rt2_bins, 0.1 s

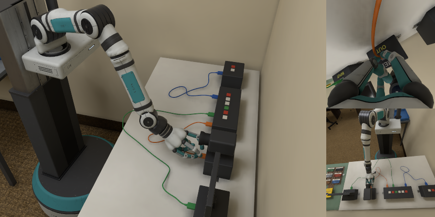R 792 -133 51, 78 10 -62, 61 7 79, 49, tips 0 28 100, 9 -1 148, 20 28 147, -20 28 147, -8 -2 147. Base. Camera 971 -944 1012, -28 70 -66, 93 37 0

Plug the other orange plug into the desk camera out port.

0 128 128 128 128 128 128 176 128 128 128 128 128 128 128 128 128 128 128 128 128 128 128 128 128 128
